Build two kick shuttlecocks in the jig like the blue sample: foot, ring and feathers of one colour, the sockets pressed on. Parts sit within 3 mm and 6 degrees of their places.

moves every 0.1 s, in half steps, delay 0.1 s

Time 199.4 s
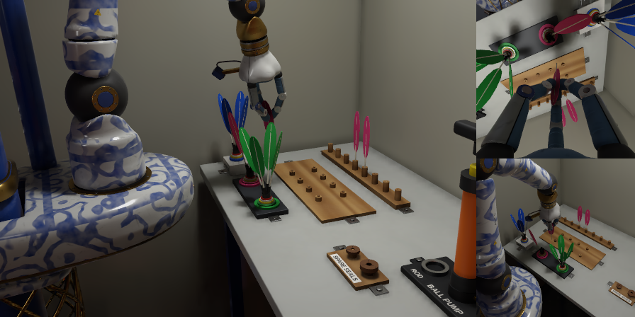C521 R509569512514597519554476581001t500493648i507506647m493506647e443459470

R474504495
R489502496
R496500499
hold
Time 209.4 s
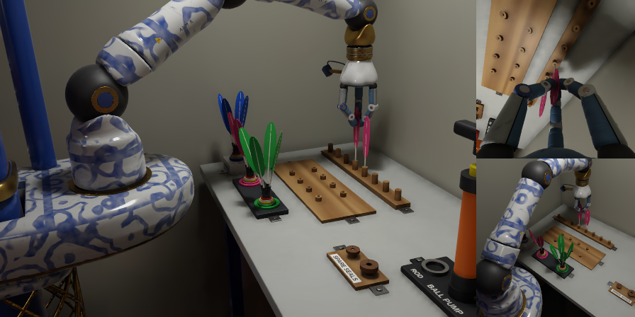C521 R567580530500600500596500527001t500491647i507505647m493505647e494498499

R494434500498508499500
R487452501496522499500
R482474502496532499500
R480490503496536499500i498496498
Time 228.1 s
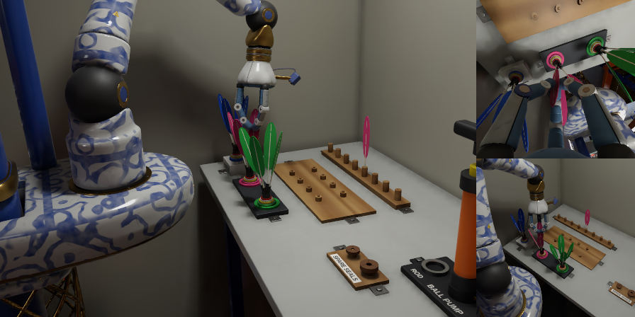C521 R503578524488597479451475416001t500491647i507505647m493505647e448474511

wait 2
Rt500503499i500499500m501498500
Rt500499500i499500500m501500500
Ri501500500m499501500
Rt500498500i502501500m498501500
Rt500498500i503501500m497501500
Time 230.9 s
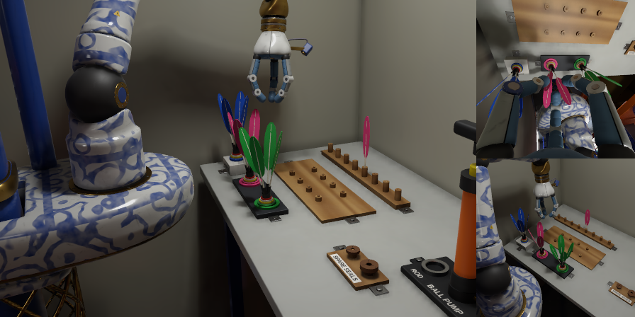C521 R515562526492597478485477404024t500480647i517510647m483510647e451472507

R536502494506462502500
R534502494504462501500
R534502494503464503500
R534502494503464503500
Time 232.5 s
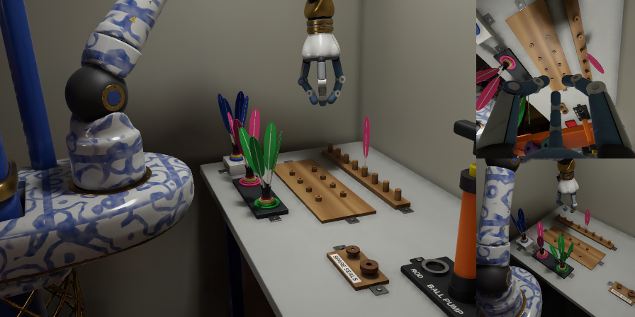C521 R545565522502599488581491442024t500480647i517510647m483510647e470478502

R537502493506464502500
R536502494506462502500
R534502494505462504500
R534504494503464503500
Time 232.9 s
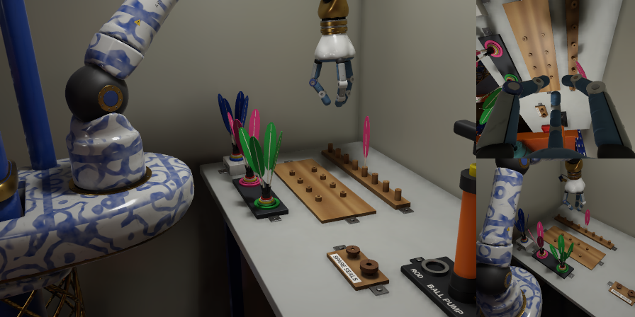C521 R553565521503600492594495466024t500480647i517510647m483510647e476481500

R536504494504464501500
R534502494506462502500
R535500492506462502500
R535502492503464503500
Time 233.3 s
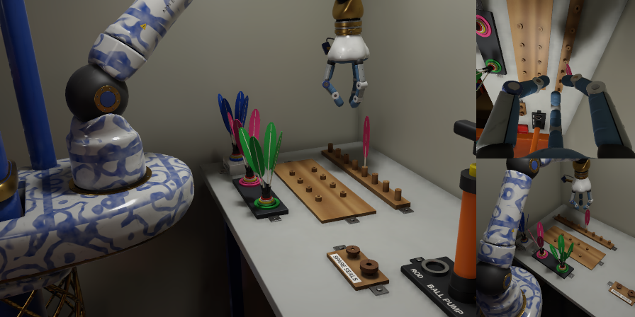C521 R560566520502600496600498492024t500480647i518510647m483510647e483484498

R536504494503464503500
R536504494506464502500
R532514495506468502500
R523536496504476501500
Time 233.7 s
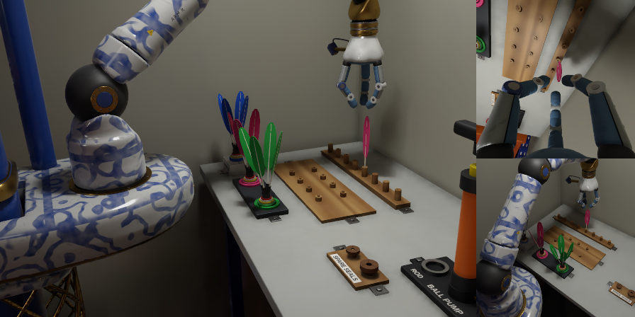C521 R568566519501600499598500518024t500480647i518510647m483510647e490490495

R514556497502486501500
R505568498500494500500
R500562500
R497546501
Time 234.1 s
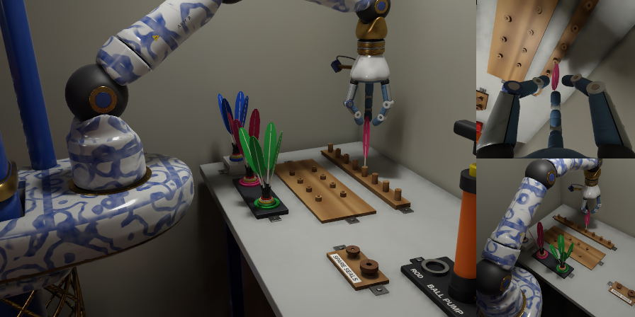C521 R570580518499600499596501527024t500480647i517510647m483510647e495496495

R500524500
R501512498
hold
R500502500
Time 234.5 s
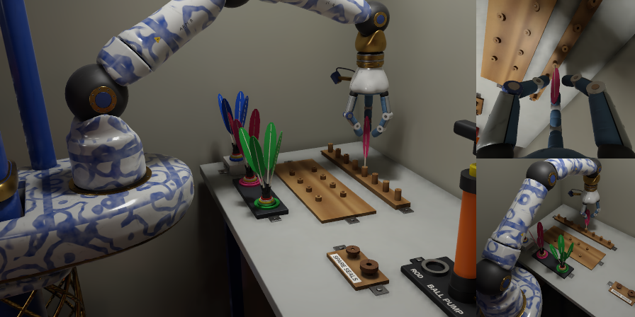C521 R570584518500600499596501527024t500480647i517510647m483510647e496497495

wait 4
Rt500505500i495497500m505497500
hold
Rt500505500i495497500m505497500
Rt500505500i495497499m505497499
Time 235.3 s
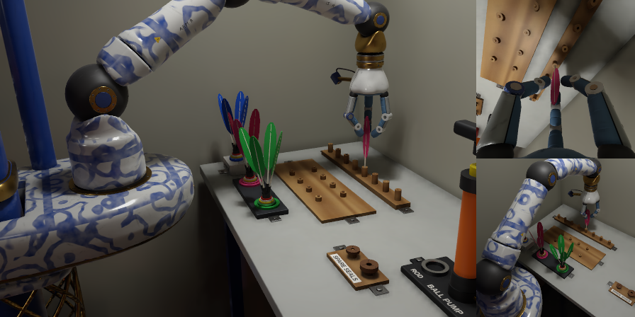C521 R570584518500600499596500527017t500484647i515508647m485509647e496497495

Rt500505500i495497499m505497499
Rt500505500i495497500m505497500
Rt500505500i496498500m504498500
Rt500505500i496498500m504498500
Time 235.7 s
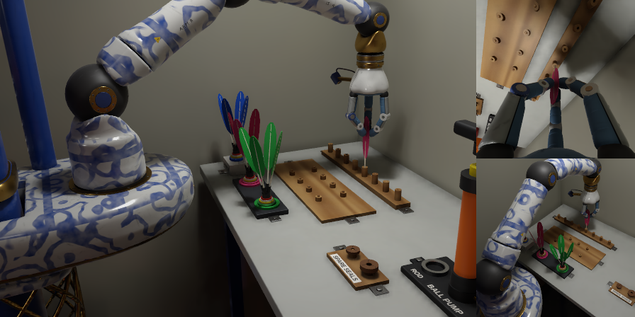C521 R570584518500600499596500527005t500489647i509505646m491505647e496497495

Rt500500499i499500500m505497500
Rt500503498i496497497m504497497
R500496500
R498492499t500506498i495497497m503497497
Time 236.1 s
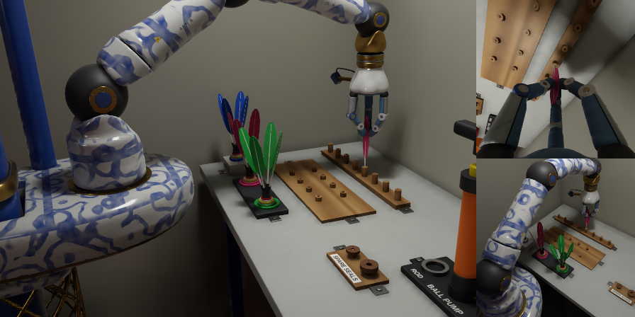C521 R570584518500600499596500527002t500490647i508505647m494504648e496497495

R498482499t500505498
R500468500
R500452500
R500438500
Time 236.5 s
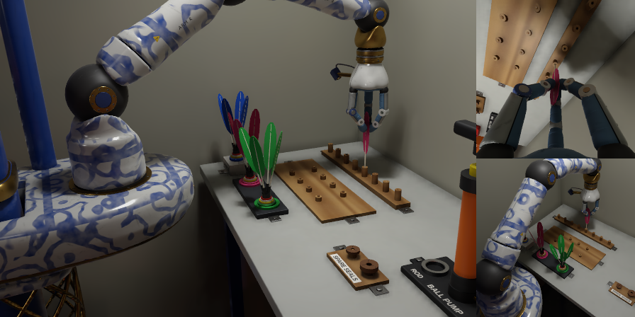C521 R570580518500600499596500527001t500491647i507505646m493505647e495496495

R489436500501506503500
R471448498500516504500
R454468498502526507500i496496498
R443488498501530509500
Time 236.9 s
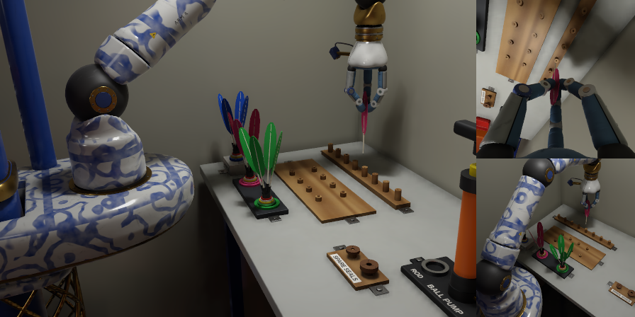C521 R567568518499600500598501522001t500491647i507505646m493505647e492491493

R441502497500532511500e466468504
R440506494502534511500e466472504
R439506496502534511500e468472499
R439506496502534511500
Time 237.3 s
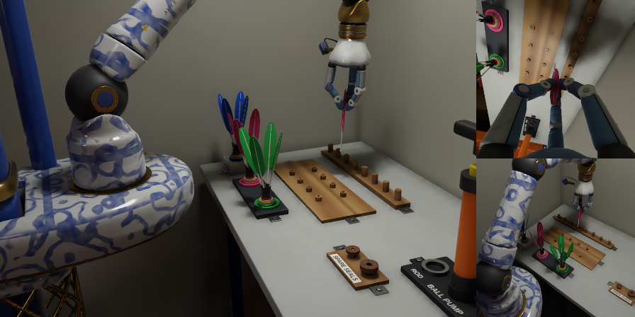C521 R555567517492600502600508499001t500491647i507505647m493505647e484484494

R439506496500534511500
R439506496500534511500
R439504496502534511500
R439506496502534511500
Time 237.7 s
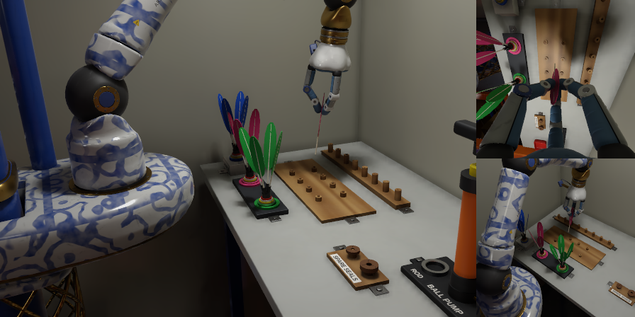C521 R542569516486599506596515475001t500491647i507505647m493505647e478478492

R442506495501532509500
R448504497501528509500
R458502497501522509500
R473502498502516507500
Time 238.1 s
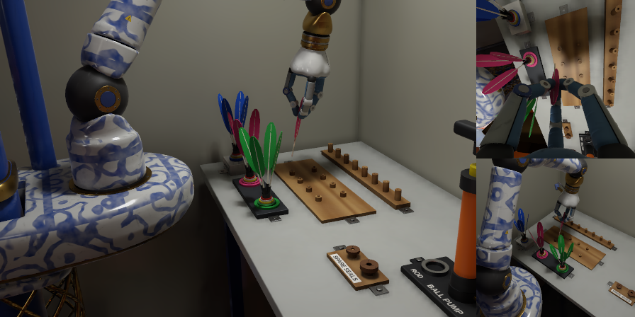C521 R530570516482598511586521454001t500491647i507505647m493505647e471473490

R485502499
R494500500499504502500t500504499i496495498m502496499
hold
hold
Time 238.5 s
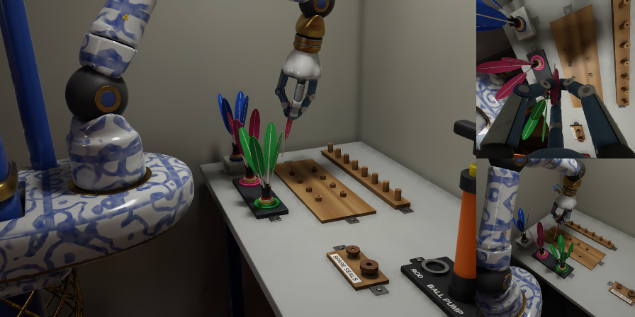C521 R526570515480597513581524447001t500491647i507505647m493505647e469471489

hold
hold
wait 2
R489500496501498498500
R475500493503496499500
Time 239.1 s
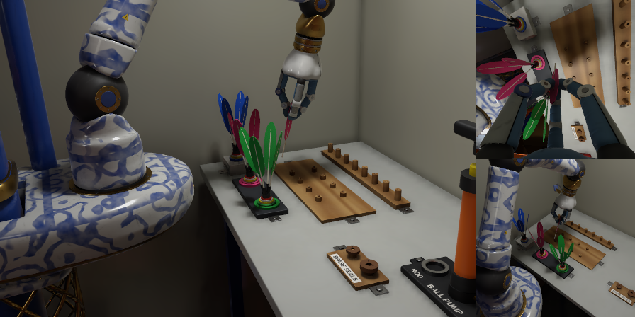C521 R526570516479597513581524447001t500491648i507504647m493504647e469471489

R457498488504494501500
R445498486504492501500
R438500483504492500500
R440502484503492499500
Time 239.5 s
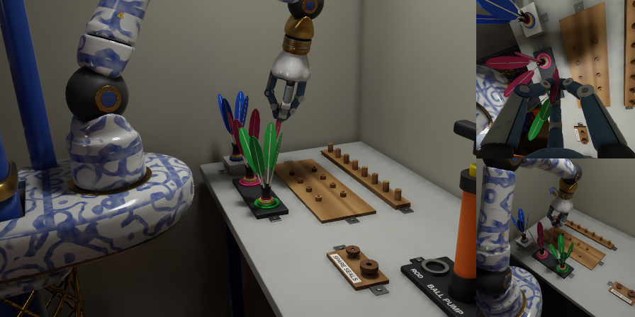C521 R518570513479597514583525451001t500491648i507504647m493504647e464468486

R459506489502494501500
R478510496
R491510501
R496506500
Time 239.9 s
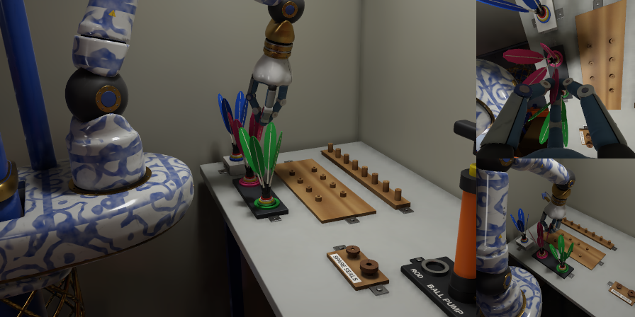C521 R509571511479597515585526454001t500491648i507504647m493504647e458465482

hold
hold
R500500500500498500500
hold
